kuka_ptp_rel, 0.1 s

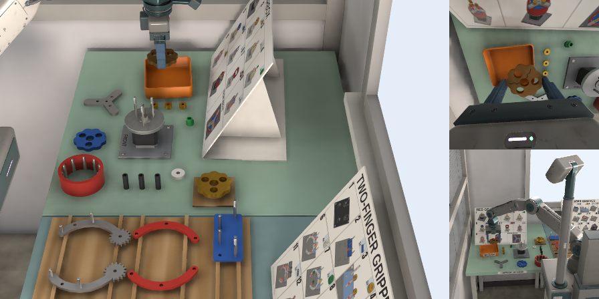R joints -51 57 5 62 -4 61 51, 456 534 108, 0 0 -100, 8 -100 0, 74. Torso joints 497. Base. Camera 631 -1023 1104, -1 77 -64, 100 1 0

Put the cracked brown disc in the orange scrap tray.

PTP_REL {A1 -0.75, A2 3.63, A3 0.02, A4 -5.16, A5 -0.10, A6 1.48, A7 0.04}
GRIP(64.5)
